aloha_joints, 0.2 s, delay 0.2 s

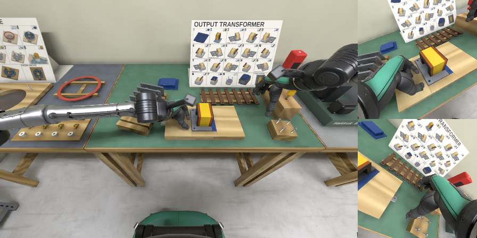R joints 44 76 -32 124 58 -71 42, 493 -296 122, 1 0 -100, 100 2 1, 90, tips 15 -6 125, 21 99 125, 4 99 126, -12 100 122, -27 97 106. L joints 83 41 -92 120 39 -55 94, 462 -33 49, -5 -43 -90, -99 12 0, 18, tips 15 -23 124, 15 -69 126, 6 -43 74, -10 -40 66, -21 -39 60. Torso joints 223. Base. Head 0 42. Camera 147 0 448, 64 0 -77, 0 -100 0
[1.453, 0.721, -1.613, 2.093, 0.673, -0.966, 1.644, 0.19, 0.015, -0.023, 0.124, 0.015, -0.069, 0.126, 0.006, -0.043, 0.074, -0.010, -0.040, 0.066, -0.021, -0.039, 0.060, 0.762, 1.333, -0.555, 2.161, 1.016, -1.232, 0.732, 0.94, 0.015, -0.006, 0.125, 0.021, 0.099, 0.125, 0.004, 0.099, 0.126, -0.012, 0.100, 0.122, -0.027, 0.097, 0.106, 0.223, 0.000, 0.000, 0.000, -0.003, 0.733]

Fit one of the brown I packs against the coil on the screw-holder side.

[1.560, 0.764, -1.616, 2.094, 0.811, -0.897, 1.438, 0.00, 0.016, -0.038, 0.121, 0.017, -0.053, 0.122, 0.006, -0.043, 0.071, -0.010, -0.040, 0.063, -0.021, -0.039, 0.058, 0.762, 1.333, -0.555, 2.160, 1.016, -1.233, 0.731, 0.94, 0.016, -0.007, 0.124, 0.021, 0.099, 0.125, 0.004, 0.099, 0.126, -0.012, 0.100, 0.122, -0.028, 0.100, 0.105, 0.223, 0.000, 0.000, 0.000, -0.003, 0.733]
